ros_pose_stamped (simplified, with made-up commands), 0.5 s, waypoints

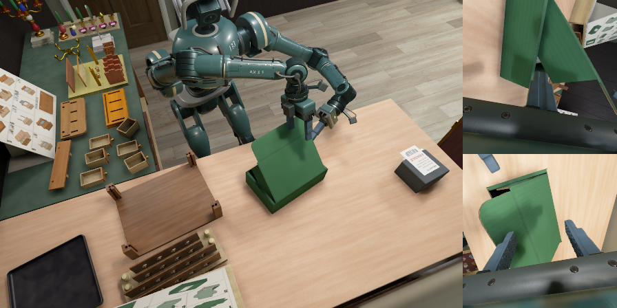R 556 32 254, 32 -2 -95, 95 -4 32, 75. L 532 148 113, 18 -87 -46, -3 -48 88, 0. Base. Camera 939 -449 968, -50 28 -82, 55 83 -5
right_pose: {position: {x: 0.5561, y: 0.0321, z: 0.2536}, orientation: {x: 0.713, y: 0.682, z: 0.111, w: 0.120}}
right_gripper: {position: 0.0751}
left_pose: {position: {x: 0.5316, y: 0.1475, z: 0.1129}, orientation: {x: 0.855, y: 0.036, z: 0.086, w: 0.511}}
left_gripper: {position: 0.0000}
base: {forward: 0.0000, left: 0.0000, turn_left: 0.000}

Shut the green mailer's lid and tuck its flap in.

right_pose: {position: {x: 0.5443, y: 0.0313, z: 0.2388}, orientation: {x: 0.713, y: 0.682, z: 0.111, w: 0.119}}
left_pose: {position: {x: 0.5266, y: 0.1052, z: 0.0816}, orientation: {x: 0.853, y: 0.053, z: 0.095, w: 0.510}}
base: {forward: 0.0004, left: -0.0002, turn_left: 0.000}
